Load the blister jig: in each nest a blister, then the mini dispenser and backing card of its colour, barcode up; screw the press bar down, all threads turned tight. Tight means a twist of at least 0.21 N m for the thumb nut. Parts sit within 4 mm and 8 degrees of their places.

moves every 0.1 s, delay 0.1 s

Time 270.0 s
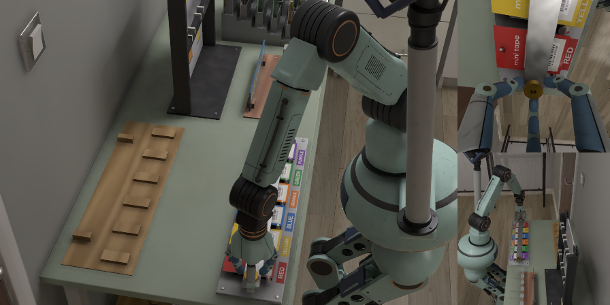C543 R511816487501600500588499453039t500472647i524514647m476514646e543684529

R500500500500445500500
R500500500500445501500
R500500500500445501500
R500500500500458500500
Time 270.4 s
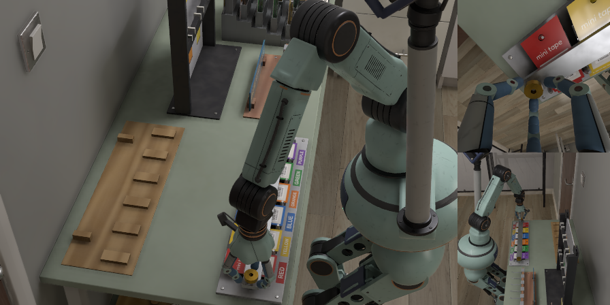C543 R511816486500600500594500534039t500472647i524514647m476514646e543684529

R500500500500479500500
hold
hold
Rt500505500i496498500m504498500
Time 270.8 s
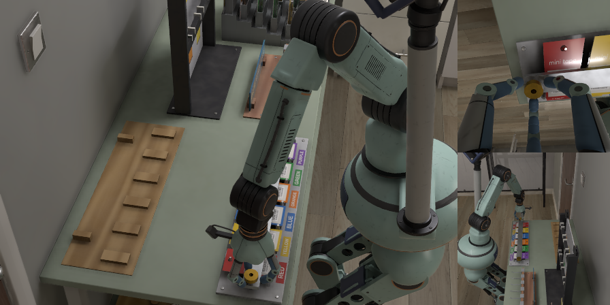C543 R511816487500600500574500567039t500472647i524514647m476514646e544684529

hold
Rt500505500i496498500m504498500
Rt500504500i496497500m504498500
Rt500502499i498499499m501499499
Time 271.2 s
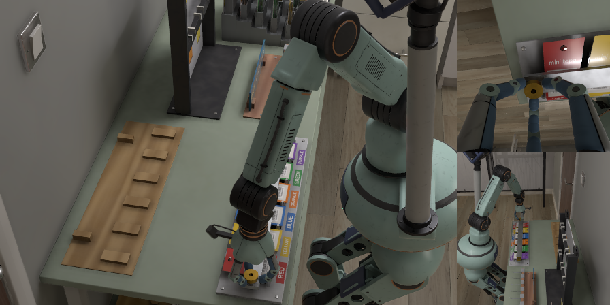C543 R511816486500600500574500567031t500477647i521512647m480512646e544684529

Rt500505498i495497498m505497498
Rt500508496i491495495m509495495
Rt500509496i490494495
R500499500500504500500t500508497m509495496
R500499500500523500500
R500499500500544500500
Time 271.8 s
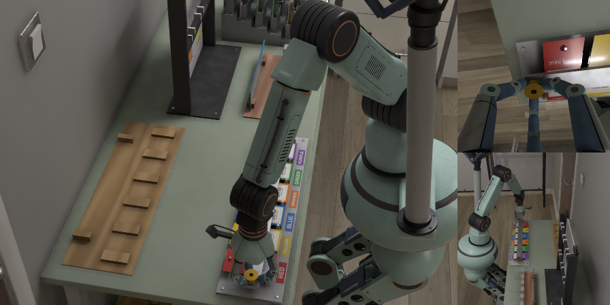C543 R511816486500600500576500565027t500478646i519511646m482511645e543684529

R500499500500554500500
R500499500500556500500
R501499501500556500500
R501499501500556500500
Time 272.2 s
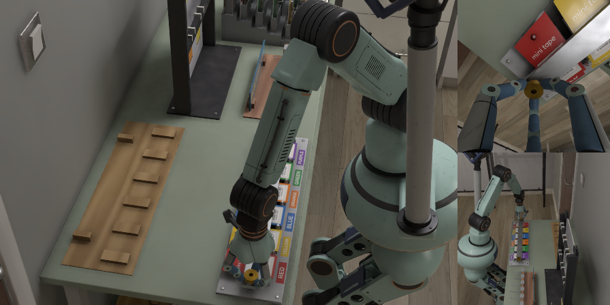C543 R511816486500600500600500498027t500478646i519511646m482511646e543684529

R500499500500555499500
R500499500500555499500
R501499500500556500500
R501500500500557500500
